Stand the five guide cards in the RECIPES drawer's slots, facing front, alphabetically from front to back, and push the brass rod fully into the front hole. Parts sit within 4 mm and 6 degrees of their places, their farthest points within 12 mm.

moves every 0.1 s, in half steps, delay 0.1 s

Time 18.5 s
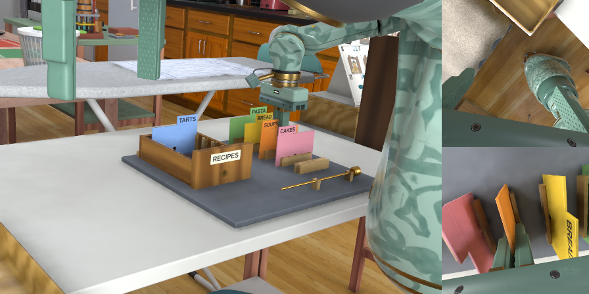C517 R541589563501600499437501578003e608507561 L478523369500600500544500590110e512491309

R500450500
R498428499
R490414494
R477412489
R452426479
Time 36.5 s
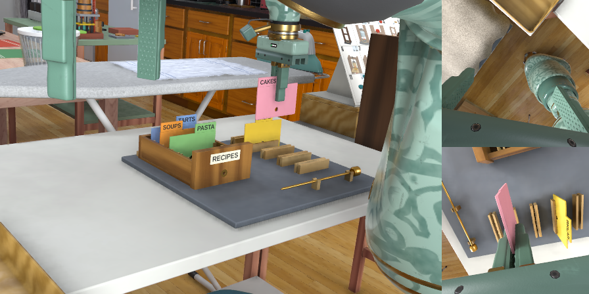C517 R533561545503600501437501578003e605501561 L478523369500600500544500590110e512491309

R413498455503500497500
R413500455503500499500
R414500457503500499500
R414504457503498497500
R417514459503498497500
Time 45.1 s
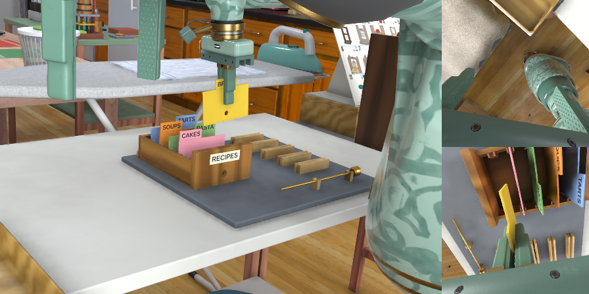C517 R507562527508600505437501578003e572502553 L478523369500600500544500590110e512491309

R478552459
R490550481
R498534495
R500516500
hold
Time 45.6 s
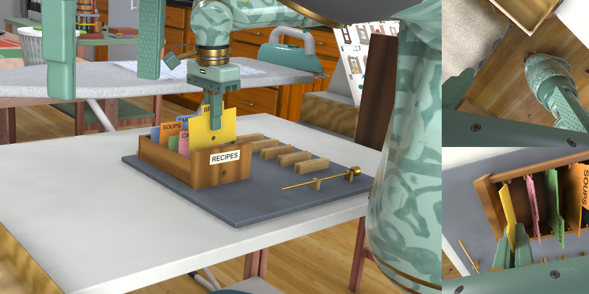C517 R502573519508600505437501578003e563508547 L477523369500600500544500590110e512491309

hold
hold
R503506499
R501514498
R499516497
R497514497
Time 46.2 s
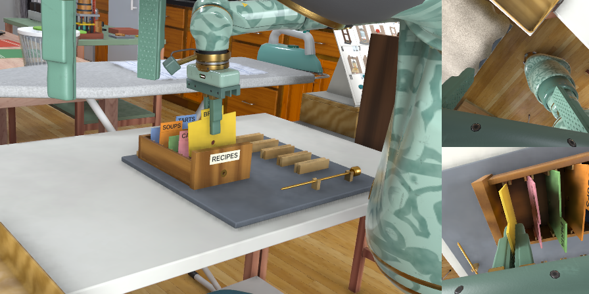C517 R502575519508600505437501578003e563510546 L478523369500600500544500590110e512491309

R500514500499500504500
R503518503495500507500
R503524503494500509500
R504530501494500509500
R502534501496500505500
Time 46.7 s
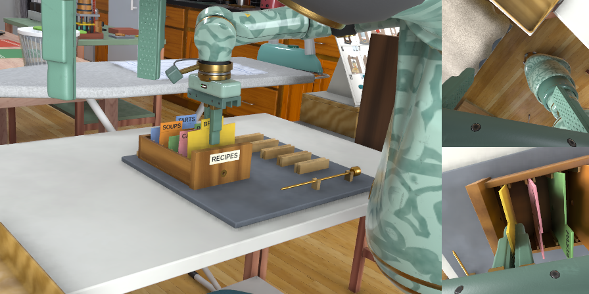C517 R502581519503600502437501578003e565514547 L478523369500600500544500590110e512491309

R502534501497500503500
R502526501
R502514501
R500504500
hold
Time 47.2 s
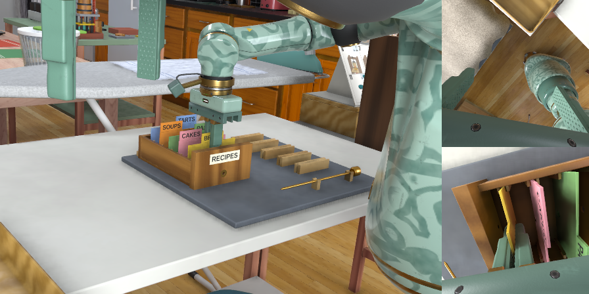C517 R503587520501600500437501578003e567518547 L478523369500600500544500590110e512491309

hold
R500502500500500500510
R500502500500500500508
hold
hold
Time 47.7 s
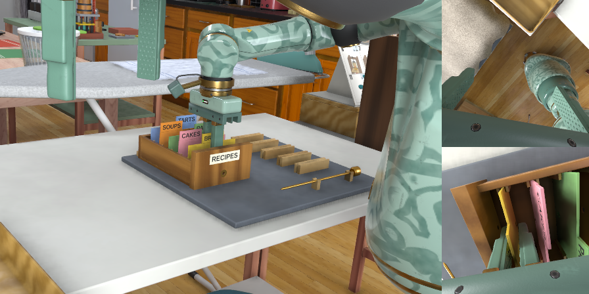C517 R502588520501600500437501578011e567518547 L477523369500600500544500590110e512491309

R503490499
R503478499
R502456501
R502430501
R522424509500500500529
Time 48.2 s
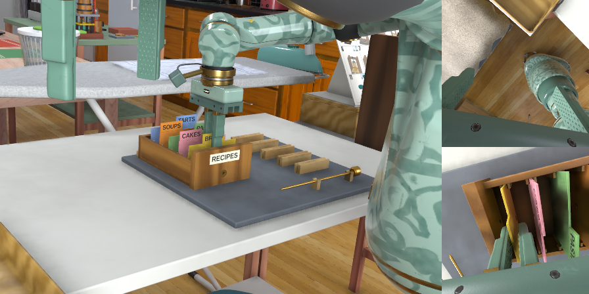C517 R503581519501600500437501578011e568516548 L477523369500600500544500590110e512491309

R553438523
R580460536
R595482542
R595496542
R592502539
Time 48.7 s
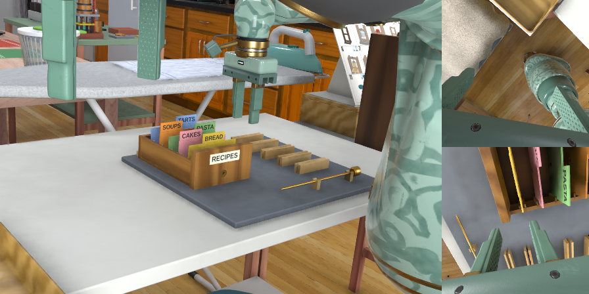C517 R521569528500600500437500578040e583507557 L478523369500600500544500590110e512491309

R574502531
R549500522
R528500511
R511500504
hold
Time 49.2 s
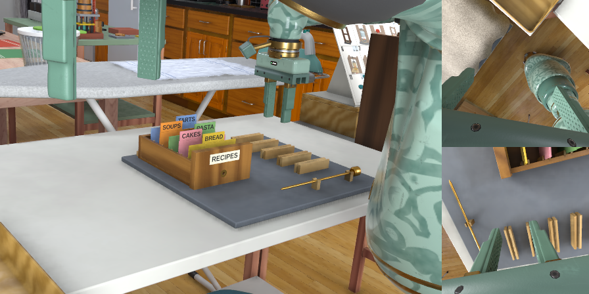C517 R535569534501600500437501578040e601506561 L478523369500600500544500590110e512491309

hold
hold
B497502500
B487506500
B476511500
B468515500
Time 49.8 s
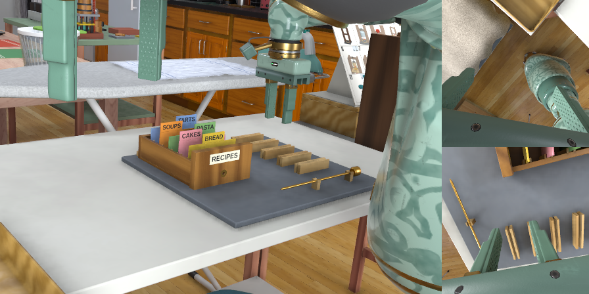C517 R536569533501600499437501578040e603505559 L478523368500600500544500590110e513491307

B466516500
B470514500
B482509500
hold
hold
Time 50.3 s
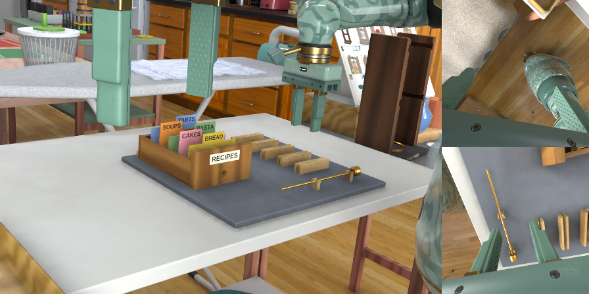C517 R548568518501600500437500578040e614505545 L490522353499600500544500590110e524491294

hold
hold
hold
hold
hold
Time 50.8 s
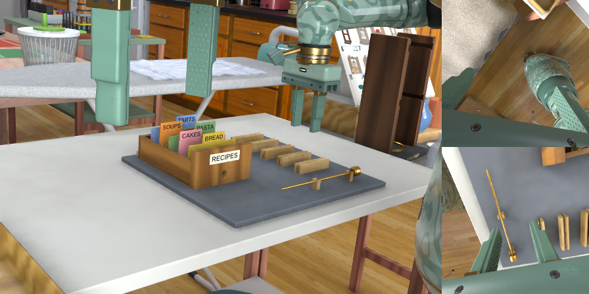C517 R547569518501600500437501578040e613505545 L490522354500600500544500590110e524491294

hold
hold
R510498502
R522500509
R542500519
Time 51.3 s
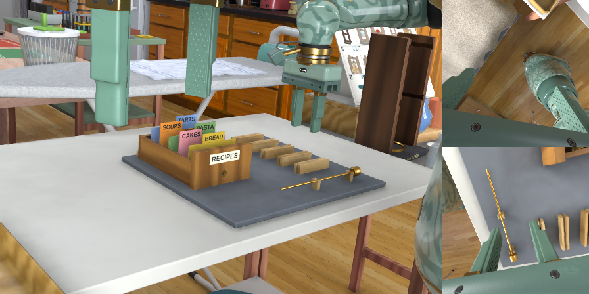C517 R548569519501600500437501578040e614505546 L490523354500600500544500590110e524491294

R561502526
R574508530
R580520532
R574538531
R568552529500500500500
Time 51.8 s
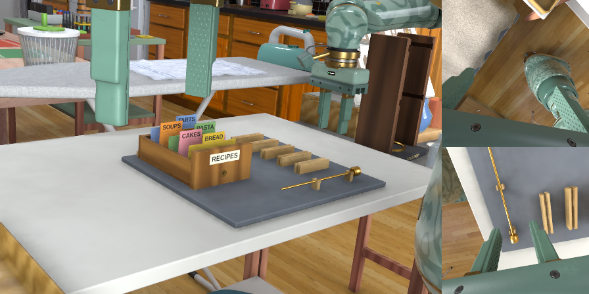C517 R564571526501600500437501578040e633503545 L490523354500600500544500590110e524491294

R559554525
R548548521
R533534513500502500500
R519520507
R509508504
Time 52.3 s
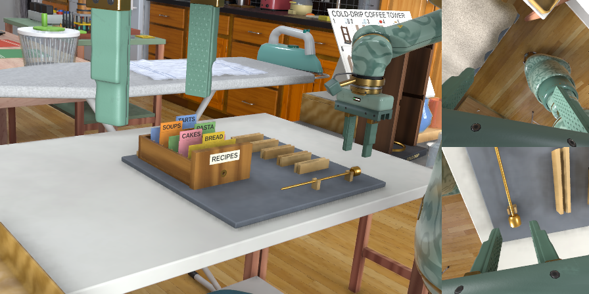C517 R579584532500600499438501578040e645502542 L490523354500600500544500590110e524491294

hold
hold
R499512497
R497526497499500502494
R498538499
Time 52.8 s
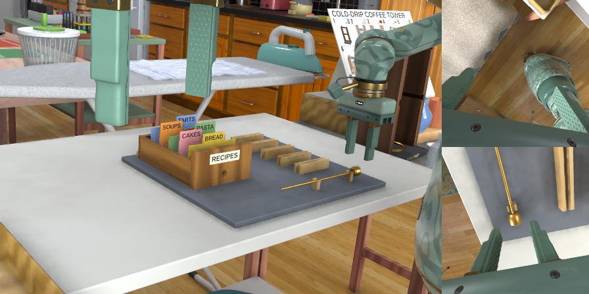C517 R580586532500600499438501578040e645502542 L490523354500600500544500590110e524491294

R500542500500500500493 L501500503500500500460
R501534498 L503500510500504500460
R500520500502500501470 L504502523502510501460
R500508500 L506504545501520503460
R500504500 L508506566501528503460
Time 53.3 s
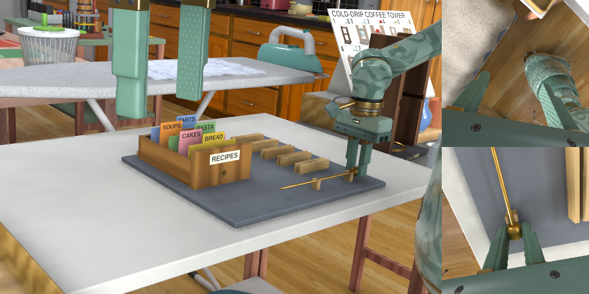C517 R580595532500600499438500578019e642505542 L490523357500600500547500588070e523489295

R500494500 L511508582503532503460
R499482497498502499500 L513510587503536503460
R494470489500508500500 L513510587503538503470
R488468476500516500500 L513512587505538504500
R481480462500526500500 L512512589506538502500
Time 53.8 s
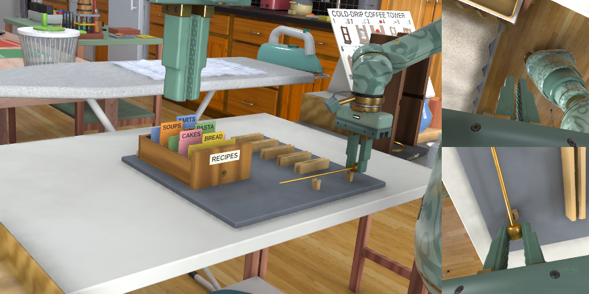C517 R579592531500600500440500580019e643504542 L493526378497600502572501570000e512477306

R474492453500532500500 L512512589506536502500
R473500448500534500500 L512514589506536502500
R474500447499534502500 L512514589506538502500
R471498448497534501500 L513514587506538502500
R471498448497534501500e453516505 L513516587506538502500
